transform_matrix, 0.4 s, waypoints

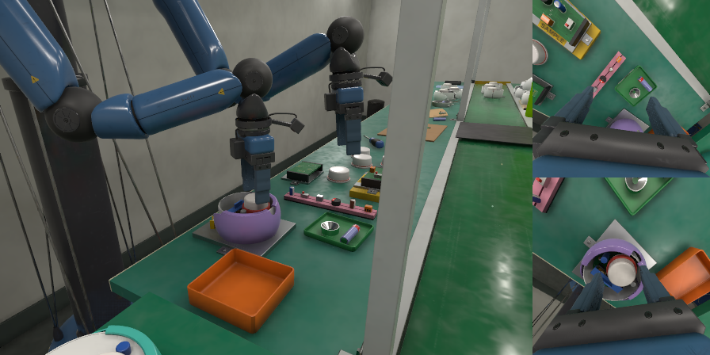R 441 77 108, 0 0 -100, 81 -59 0, 64. L 575 252 181, 11 -3 -99, 50 -86 8, 94. Base. Camera 798 -455 383, -49 79 -36, 85 52 -2
right matrix: 0.587 0.809 -0.002 0.441 0.809 -0.587 -0.002 0.077 -0.003 -0.001 -1.000 0.108; gripper: 0.064
left matrix: 0.860 0.499 0.108 0.575 0.504 -0.863 -0.028 0.252 0.080 0.078 -0.994 0.181; gripper: 0.094
base: 0.000 0.000 0.000

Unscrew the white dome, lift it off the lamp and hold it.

right matrix: 0.587 0.809 -0.003 0.441 0.809 -0.587 0.008 0.076 0.004 -0.007 -1.000 0.093
left matrix: 0.860 0.499 0.109 0.575 0.504 -0.863 -0.027 0.252 0.080 0.078 -0.994 0.182
